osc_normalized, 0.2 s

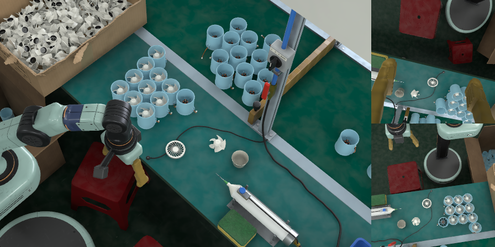R 261 -280 339, 0 0 -100, 0 100 0, 100. Camera -63 -751 1541, 36 32 -87, 69 -72 2

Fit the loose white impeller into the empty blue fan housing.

[0.000, 0.000, 0.000, 0.000, 0.000, 0.000, -1.00]
